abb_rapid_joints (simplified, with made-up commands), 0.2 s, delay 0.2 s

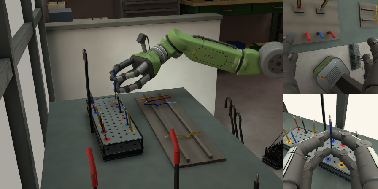R joints 55 -11 50 67 83 -74 48, 552 -535 108, 96 -1 -28, -1 -100 0, 0, tips 18 -7 147, 18 8 147, -18 6 147, -18 -6 147. L joints -2 38 3 91 152 157 -167, 602 37 140, 11 -58 -81, -59 -69 41, 126, tips 18 74 147, 18 -74 147, -18 -74 147, -18 74 147. Torso joints 660. Base. Camera 1067 92 394, -65 -67 -37, -71 70 -3
T_ROB_R: MoveAbsJ [55.5,-11.4,50.3,66.7,82.5,-73.6,47.9], v10, fine, tool0;
T_ROB_R: g_MoveTo 0.0;
T_ROB_R: Set_thumb [18.4,-6.8,147.0];
T_ROB_R: Set_index [18.4,8.5,146.8];
T_ROB_R: Set_middle [-18.4,6.5,146.9];
T_ROB_R: Set_ring [-18.4,-6.2,146.9];
T_ROB_L: MoveAbsJ [-1.7,37.5,2.9,91.3,151.9,157.0,-167.5], v10, fine, tool0;
T_ROB_L: g_MoveTo 126.1;
T_ROB_L: Set_thumb [18.4,74.0,146.6];
T_ROB_L: Set_index [18.4,-74.1,146.5];
T_ROB_L: Set_middle [-18.4,-74.1,146.5];
T_ROB_L: Set_ring [-18.4,74.1,146.5];
Set_torso [660.2];
Set_base [0.0,0.0,0.0];

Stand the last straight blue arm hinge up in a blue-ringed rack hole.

T_ROB_R: MoveAbsJ [55.2,-12.0,50.0,67.0,82.5,-73.0,47.3], v20, fine, tool0;
T_ROB_R: Set_thumb [18.4,-3.2,145.9];
T_ROB_R: Set_index [18.4,3.0,144.9];
T_ROB_R: Set_middle [-18.4,1.8,145.2];
T_ROB_R: Set_ring [-18.4,-1.6,145.1];
